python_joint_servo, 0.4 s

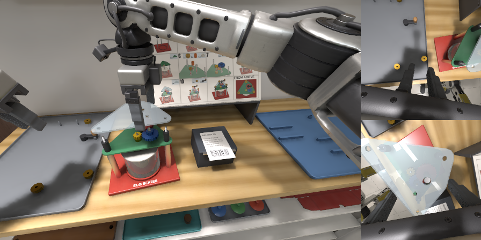R joints 104 -4 -84 65 -79 100 -15, 447 77 207, -1 0 -100, 100 -7 -1, 106. L joints 105 78 -76 125 -83 96 39, 377 298 227, 34 -6 -94, -17 -98 0, 26. Torso joints 382. Base. Camera 127 -2 419, 80 -2 -60, -2 -100 0
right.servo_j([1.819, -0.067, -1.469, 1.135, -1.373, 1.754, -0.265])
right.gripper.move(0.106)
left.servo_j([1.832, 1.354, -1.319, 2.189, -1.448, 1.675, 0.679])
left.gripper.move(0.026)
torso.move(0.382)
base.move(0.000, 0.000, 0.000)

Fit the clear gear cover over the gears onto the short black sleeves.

right.servo_j([1.792, -0.057, -1.487, 1.160, -1.391, 1.726, -0.258])
right.gripper.move(0.096)
